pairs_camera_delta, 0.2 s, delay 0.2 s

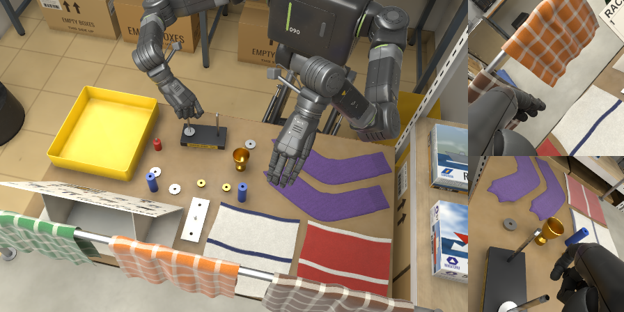R -149 -136 1315, -1 54 84, 82 49 -30, 31, tips 16 16 107, 16 79 107, 7 44 74, -10 40 66, -21 39 59. L 117 10 982, -1 54 84, 50 -73 47, 96, tips 15 12 123, 21 -106 124, 4 -106 125, -13 -107 122, -28 -104 102. Base. Camera 1173, 1 -54 -84

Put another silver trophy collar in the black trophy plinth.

R: position x=+15 y=-20 z=-35 rotation rx=-0.1 ry=+3.1 rz=+4.8 grip=-1 thumb thumb_x=+0 thumb_y=+0 thumb_z=+0 index index_x=+0 index_y=+0 index_z=+0 middle middle_x=+0 middle_y=+0 middle_z=-1 ring ring_x=+0 ring_y=+0 ring_z=-1 little little_x=+0 little_y=+0 little_z=+0 | L: position x=+0 y=+0 z=+0
